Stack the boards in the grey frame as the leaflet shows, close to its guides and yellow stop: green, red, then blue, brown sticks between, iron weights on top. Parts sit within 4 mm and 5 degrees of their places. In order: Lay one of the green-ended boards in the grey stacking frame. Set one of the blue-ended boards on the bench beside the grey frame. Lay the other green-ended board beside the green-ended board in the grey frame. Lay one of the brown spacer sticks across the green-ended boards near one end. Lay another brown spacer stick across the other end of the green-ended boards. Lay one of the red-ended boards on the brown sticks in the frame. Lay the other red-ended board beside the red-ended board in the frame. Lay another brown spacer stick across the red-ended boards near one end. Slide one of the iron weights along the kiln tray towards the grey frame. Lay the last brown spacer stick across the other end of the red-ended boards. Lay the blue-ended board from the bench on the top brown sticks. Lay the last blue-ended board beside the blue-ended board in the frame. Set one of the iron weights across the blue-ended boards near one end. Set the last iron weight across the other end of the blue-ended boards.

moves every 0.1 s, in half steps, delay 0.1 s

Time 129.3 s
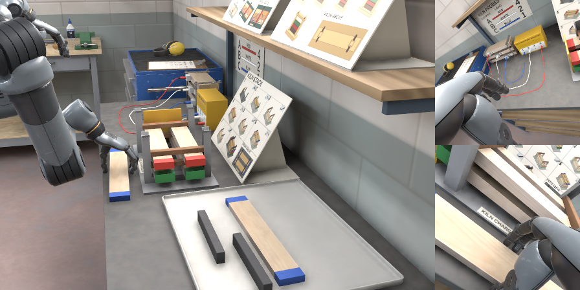C521 R421653593499600498598501520066t517506624i527587625m506588624r484588621e410607499 L355572660500600501432501426096t517513622i529394623m506393625r482393621e270568601

hold
hold
Rt500504500i500496500m500495500r500495500
R502502499
Ri500496500m500495500r500495500
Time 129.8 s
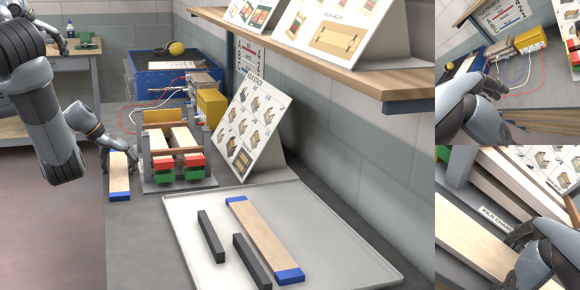C521 R421653593499600498598501520062t517507624i527586625m506586624r484586621e410607499 L355572660500600501432501426096t517513622i529394623m506393625r482393621e270568601

Rt500504500i500496500m500495500r500495500
Ri500495500m500495500r500495500
Rt500499500m500499500r500495500
Ri500500499r500500499
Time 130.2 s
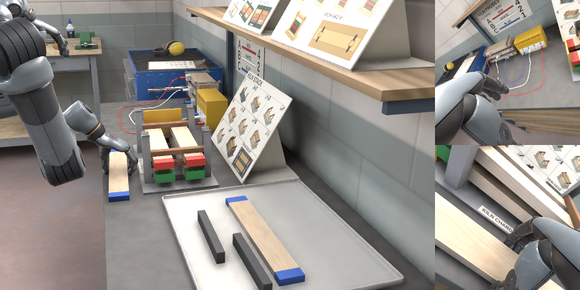C521 R421653593499600498598501520056t517509624i527581625m506581625r484581621e410607499 L355572660500600501432501426096t517513622i529394623m506393625r482393621e270568601

R499496498t501516498i500493499m500496499r500498500
R499480498t502533494i499485498m500491498r500497500
R500460500500500497500t503543488i498478496m500487497r500495500e508498504
R498434501t503540489i498477496r500494499e510496510
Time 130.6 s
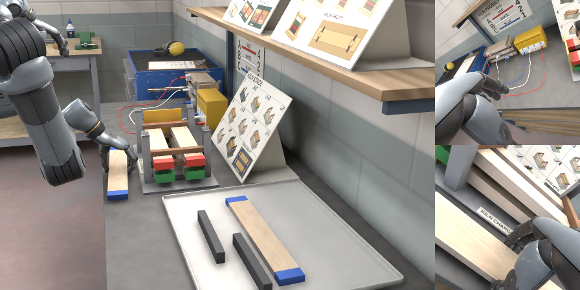C521 R421651593499600498598501520053t517512623i527581624m506581624r484581621e410607499 L355572660500600501432501426096t517513622i529394623m506393625r482393621e270568601

R497414502t503542488i498474495m500484497
R495402504r500493499
R495396506498498501500
R500396510i498476495
